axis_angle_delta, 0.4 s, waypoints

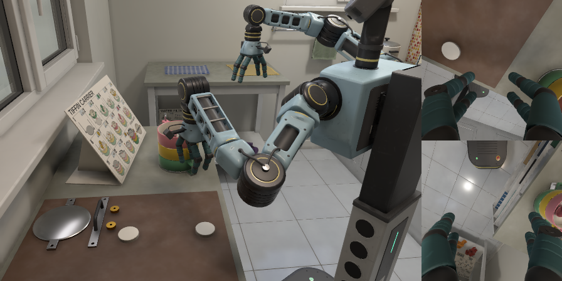R 472 48 303, 0 0 -100, 0 100 0, 112, tips 19 -66 131, 19 66 131, -19 66 131, -19 -66 131. L 263 459 154, 1 -1 -100, 100 -4 1, 51, tips 18 34 131, 19 -34 131, -19 -34 131, -19 34 131. Base. Camera -422 944 636, 70 -56 -44, -61 -79 2

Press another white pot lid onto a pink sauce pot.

right position: 0.0 0.0 0.0; rotation: -0.38 -0.92 -0.01 0.1
left position: -11.7 4.3 -8.1; rotation: 0.63 0.77 0.09 1.0; gripper: 5.2; index: 0.0 0.0 0.0; middle: 0.0 0.0 0.0
base: 0.0 0.0 0.0
